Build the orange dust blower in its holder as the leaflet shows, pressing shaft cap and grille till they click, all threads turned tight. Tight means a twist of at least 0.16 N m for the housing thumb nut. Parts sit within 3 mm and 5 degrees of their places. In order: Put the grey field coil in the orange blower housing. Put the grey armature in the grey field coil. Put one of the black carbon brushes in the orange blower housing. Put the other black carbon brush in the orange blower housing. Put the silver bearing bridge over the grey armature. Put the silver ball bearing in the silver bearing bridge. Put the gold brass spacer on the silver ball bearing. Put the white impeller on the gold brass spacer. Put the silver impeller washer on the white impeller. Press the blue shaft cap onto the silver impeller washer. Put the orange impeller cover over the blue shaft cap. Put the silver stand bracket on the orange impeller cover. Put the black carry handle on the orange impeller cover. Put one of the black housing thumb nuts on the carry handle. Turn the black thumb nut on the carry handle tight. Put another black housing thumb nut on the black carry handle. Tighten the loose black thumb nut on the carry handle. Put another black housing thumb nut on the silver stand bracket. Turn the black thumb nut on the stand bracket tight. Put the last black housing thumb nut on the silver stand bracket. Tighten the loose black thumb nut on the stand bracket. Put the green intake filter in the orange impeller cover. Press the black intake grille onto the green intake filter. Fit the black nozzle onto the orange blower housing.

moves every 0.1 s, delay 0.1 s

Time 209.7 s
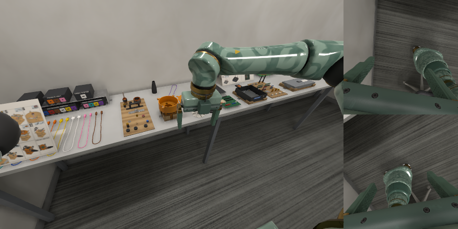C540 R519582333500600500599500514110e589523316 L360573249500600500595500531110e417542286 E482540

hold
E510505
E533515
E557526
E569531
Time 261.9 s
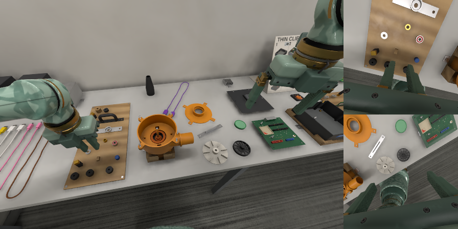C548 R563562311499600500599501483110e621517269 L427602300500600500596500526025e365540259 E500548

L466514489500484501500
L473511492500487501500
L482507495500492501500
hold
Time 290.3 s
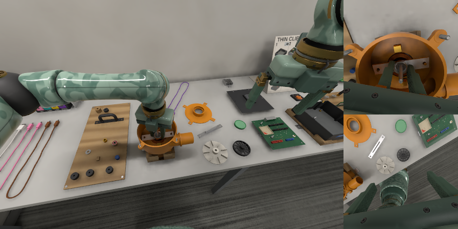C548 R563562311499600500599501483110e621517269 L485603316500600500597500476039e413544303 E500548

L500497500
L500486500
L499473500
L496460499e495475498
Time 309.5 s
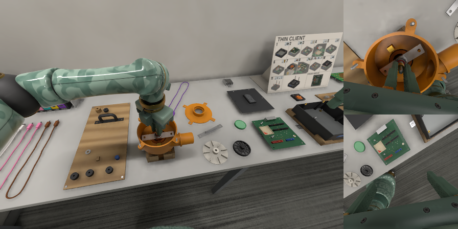C548 R619561312499600501599501483110e634531245 L485598316500600500577500436014e413546303 E500548

L499505499
hold
hold
L500500500
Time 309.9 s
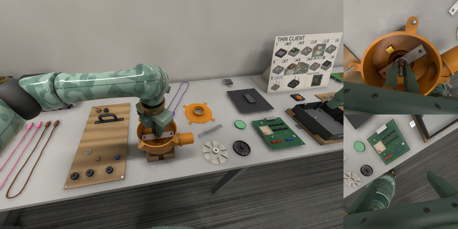C548 R619561312499600501599501483110e634531245 L484599316500600500577500436014e413547303 E500548

L500499500500500500510
hold
hold
hold
L499497499
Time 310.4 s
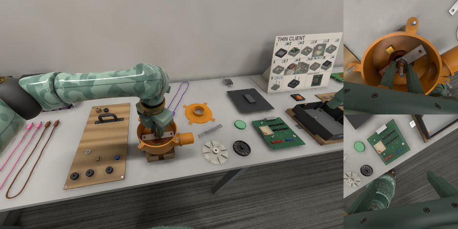C548 R619561312499600501599501483110e634531245 L484599316500600500577500436024e413547303 E500548

L499487499
L501474499
L507461499
L515455498
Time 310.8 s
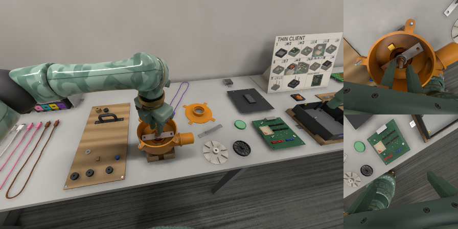C548 R619561312499600501599501483110e634531245 L485589316500600500577500436024e414539303 E500548

L530464497502499498500e525475505
L544480495503498497500e537489507
L551495494504498497500
L554504494504499497500
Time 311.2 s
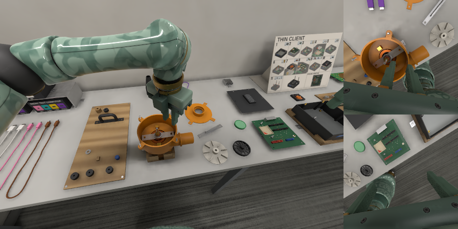C548 R619562312499600500599501483110e634531245 L502580314503600504578500438024e428531306 E500548

L554508494504499497500
L553510494504499497500e547510499
L552516495505498496500e545516497
L549523495505498496503e541520494
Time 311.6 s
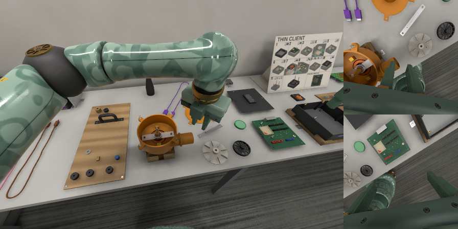C548 R619562312499600501599501483110e634531245 L525584312506599510580501440024e449535306 E500548

L543532496504499497500
L535539496503500497500
L524546497502500498500
L514548498
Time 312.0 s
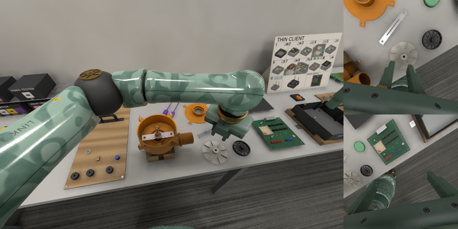C548 R619562312499600501599501483110e634531245 L540600310509599513580501441027e462546302 E500548

L506541499
L502528499
L500515499
hold
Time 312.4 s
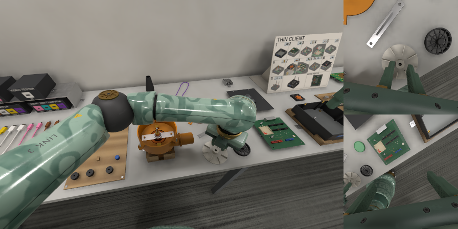C548 R619562312499600501599501483110e634531245 L542613310510599514580500441027e464554300 E500548

hold
hold
L498506499500501500500
L498512498500502500500
L498514498
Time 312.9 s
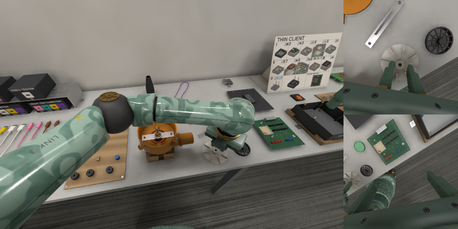C548 R619562312499600501599501483110e634531245 L542615310510599514580500440027e464556300 E500548

L499513499
L500512500
L500511500
L499507499
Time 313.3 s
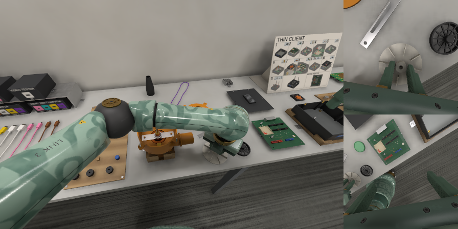C548 R619562312499600501599501483110e634531245 L542621309510599514579500439027e464560299 E500548

hold
hold
L500499500
L500499500500500500473
hold
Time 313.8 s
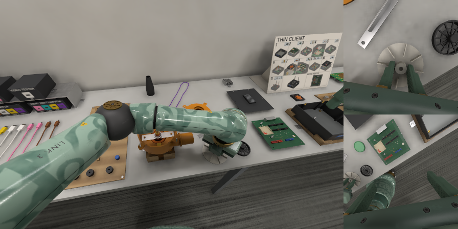C548 R619562312499600501599501483110e634531245 L542622309510599514579500439026e464560299 E500548

hold
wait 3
L500487500
L500472500
L500458499
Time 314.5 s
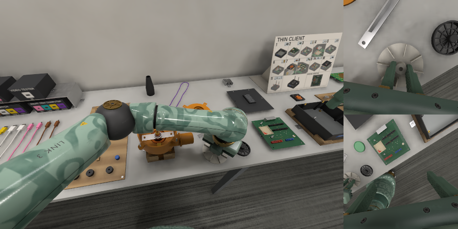C548 R619562312499600500599501483110e634531245 L542618309510598514579500439022e463556300 E500548

L500450499
L497446501
L492447504
L480457511
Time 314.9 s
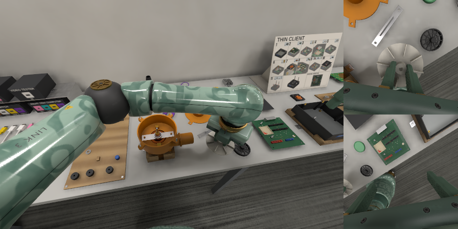C548 R619562312499600501599501483110e634531245 L541597310510598514579500439022e461542303 E500548

L467467518
L457478520e458492509
L451486519499500500500
L448491512
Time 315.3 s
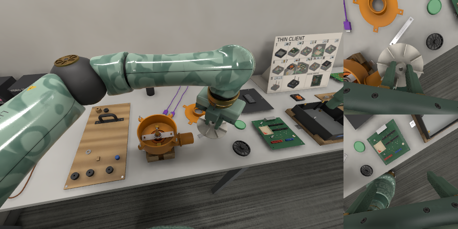C548 R619562312499600501599501483110e634531245 L526584317511598514579500439022e445537306 E500548

L446492505
L446493498
L446494494e448499494
L446495493
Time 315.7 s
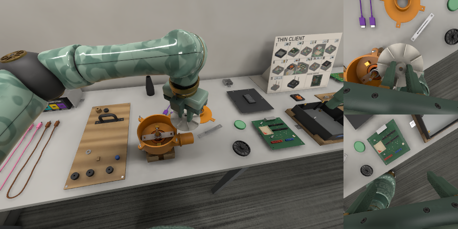C548 R619562312499600501599501483110e634531245 L503581319511598514579500439022e422535305 E500548

L450498493
L465506495
L481514497
L493512499
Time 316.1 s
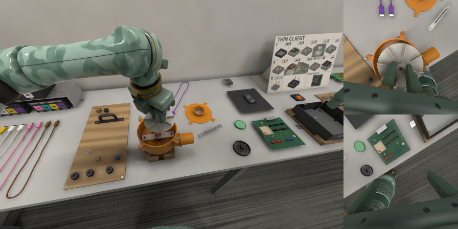C548 R619561312499600501599501483110e634531245 L486581316511598514579500439022e408537301 E500548

L498505499
hold
hold
L500507499
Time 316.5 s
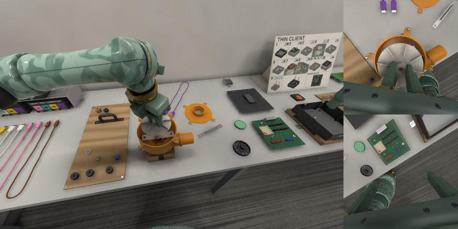C548 R619562312499600501599501483110e634531245 L485584316510599513579500439022e407538301 E500548

L500514498
L499515498
L499512499
L500510499
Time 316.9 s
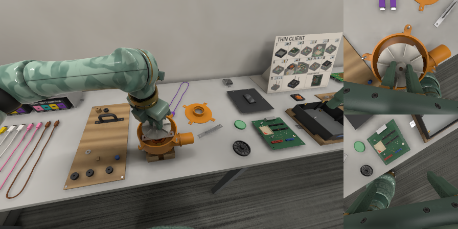C548 R619562312499600500599501483110e634531245 L485589316510599513579500439022e407542301 E500548

L500508500e501511500
L500505499e500508500
hold
hold
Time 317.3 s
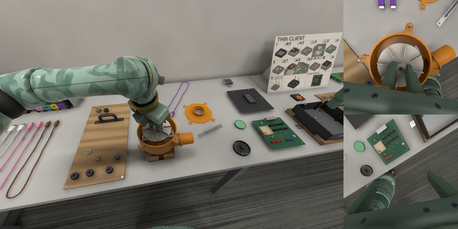C548 R619561312499600501599501483110e634531245 L485591316511598514579500439022e407544301 E500548

L499506500
L499510500
L499512499
L500513499
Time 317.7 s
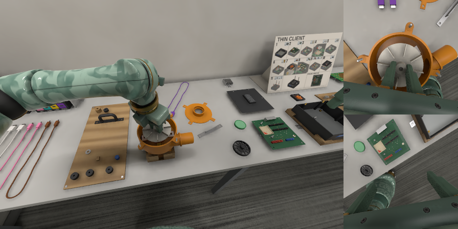C548 R619561312499600501599501483110e634531245 L485593316511598514579500439022e407546301 E500548

L500513499
L499513499
L499513500
L499512499
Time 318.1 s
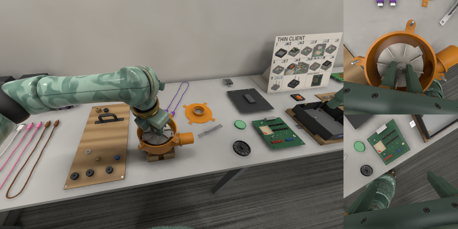C548 R619561312499600501599501483110e634531245 L485597316511598514579500439022e407548300 E500548

L499512499
hold
hold
hold
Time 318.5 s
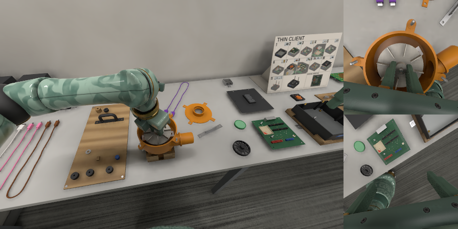C548 R619562312499600501599501483110e634531246 L485597316511598515579500439022e406549301 E500548

L499506499
L499501499499500501510
L500500499499500501505
hold
hold
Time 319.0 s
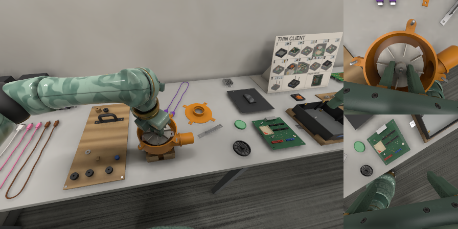C548 R619561312499600501599501483110e634531245 L485597316510599514579500439027e407548300 E500548

L500498500
L499488499
L499478499
L500476499
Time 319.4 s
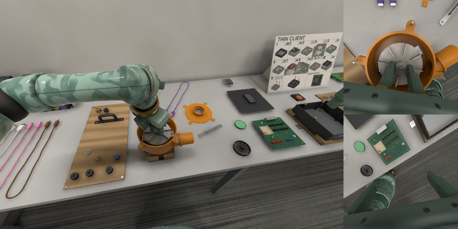C548 R619561312499600501599501483110e634531245 L485592316510599514579500439027e407544301 E500548

L500480499
L500487500
hold
hold
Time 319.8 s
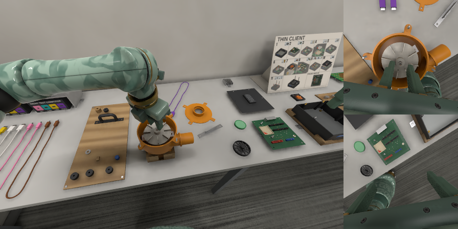C548 R619561312499600501599501483110e634531245 L485587316510599514579500439027e407540301 E500548

L500500500500500500485
hold
hold
hold
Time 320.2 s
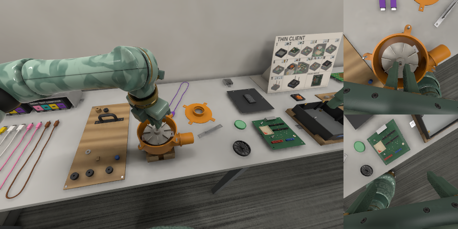C548 R619561312499600501599501483110e634531245 L485587316510599514579500439012e407540301 E500548

L500501499
L500504499
L500507499
L499509500e499511499
L499510500
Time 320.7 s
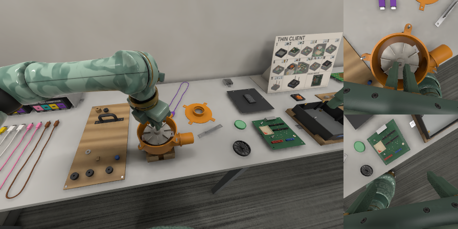C548 R619562312499600501599501483110e634531245 L485590316510599514579500439012e407542301 E500548

L500510500
L500510499
L500509499
L500509499
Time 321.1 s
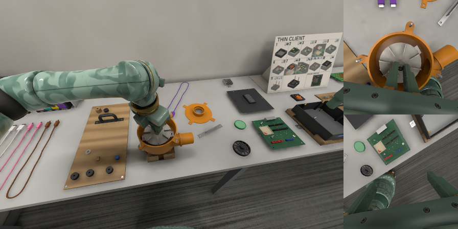C548 R619562312499600500599501483110e634531245 L485594316510599514579500439012e407546301 E500548

L499511499
L499514500
L500514500
hold
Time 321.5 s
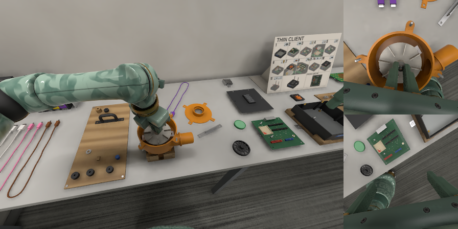C548 R619562312499600501599501483110e634531246 L485594316510598515579501439012e407546301 E500548

hold
L500516500
L500518500
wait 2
L500509500499500500500
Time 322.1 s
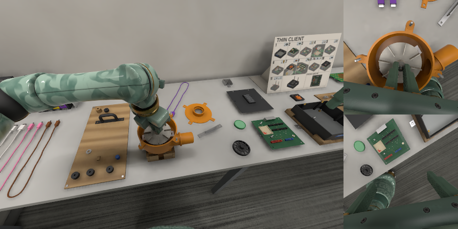C548 R619562312499600501599501483110e634531246 L485594316510598515579501439012e407546301 E500548

L499500500500500500500
L495490499
L488481498500500500504
L471484496499500501500
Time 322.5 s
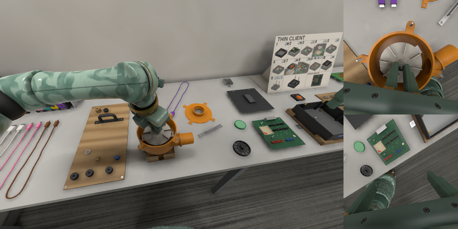C548 R619562312499600500599501483110e634531245 L483591315510598514579501439013e404542300 E500548

L455493495497501501503e461499479
L447499494496501502500e457504474
L445500494496501503504
L446500493497501503500
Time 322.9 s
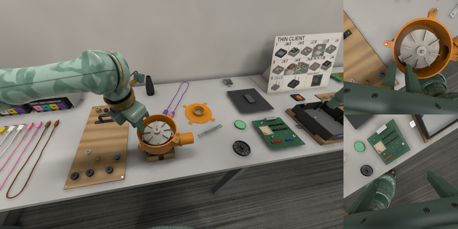C548 R619561312499600500599501483110e634531245 L464588313508599511579500438023e388542289 E500548

L446500493497501502503
L445500493496500503500
L444501494496500503504
L445507494496501503500
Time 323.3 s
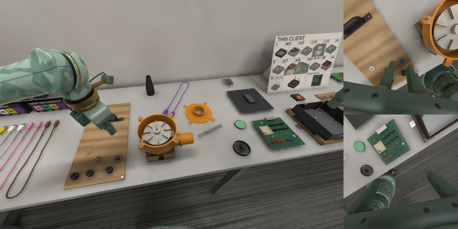C548 R619561312499600501599501483110e634531245 L441588311504600506578500438030e372542273 E500548

L448514494496501503500
L453525494497501503500
L461535495498500503500
L473542497499500502500
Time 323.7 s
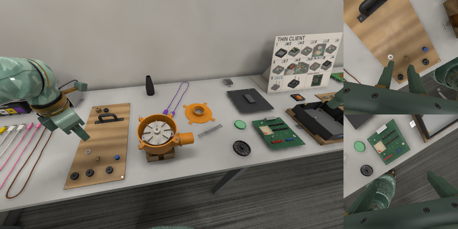C548 R619561312499600501599501483110e634531245 L420596309501600501577500437030e365545258 E500548

L484545498499500501503
L492538499
L497526499
L500513500
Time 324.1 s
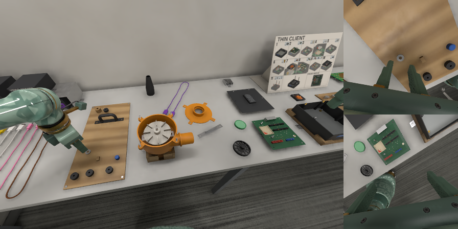C548 R619561312499600501599501483110e634531245 L414613308500600499577499437033e364550256 E500548

L500504500501500500500
hold
L500499499
L501500499
